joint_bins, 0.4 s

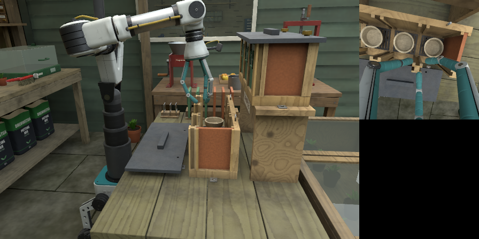R joints 113 77 -99 91 -90 94 -55, 517 -475 237, 14 -4 -99, -37 -93 -2, 33, tips 0 -23 200, 20 11 199, -20 11 199. Torso joints 338. Base. Camera 525 -1364 500, -10 93 -36, 100 9 -2

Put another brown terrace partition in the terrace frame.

131 98 125 151 136 132 227 48 128 128 128 128 128 128 128 128 128 128 128 128 128
